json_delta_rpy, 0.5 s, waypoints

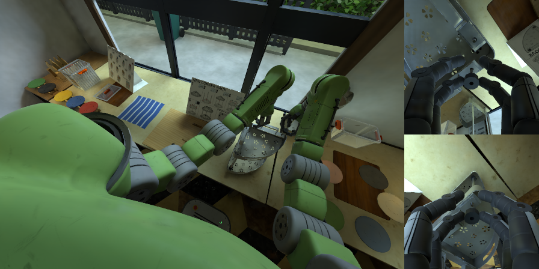R 628 -185 348, 0 0 -100, -66 -75 0, 19, tips 19 -17 147, 18 17 147, -18 18 146, -18 -18 146. L 599 -27 348, 0 0 -100, 66 75 0, 19, tips 18 17 146, 18 -17 146, -18 -18 147, -18 18 147. Base. Camera 97 30 904, 47 24 -85, 45 -89 0

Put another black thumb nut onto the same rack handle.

{"right": {"position": {"x": 0.6, "y": 0.0, "z": -0.2}, "rotation": {"roll": 0.0, "pitch": -0.1, "yaw": 0.1}, "thumb": {"thumb_x": 0.0, "thumb_y": -0.2, "thumb_z": 0.1}, "index": {"index_x": 0.0, "index_y": 0.3, "index_z": 0.1}, "middle": {"middle_x": 0.0, "middle_y": -9.5, "middle_z": -2.7}, "ring": {"ring_x": 0.0, "ring_y": 9.4, "ring_z": -3.0}}, "left": {"position": {"x": 1.8, "y": 1.2, "z": -1.2}, "thumb": {"thumb_x": 0.0, "thumb_y": 0.1, "thumb_z": 0.0}, "index": {"index_x": 0.0, "index_y": -0.3, "index_z": 0.1}, "middle": {"middle_x": 0.0, "middle_y": 7.7, "middle_z": -3.0}, "ring": {"ring_x": 0.0, "ring_y": -7.0, "ring_z": -2.1}}, "base": {"forward": 0.0, "left": -0.1, "turn_left": 0.0}}
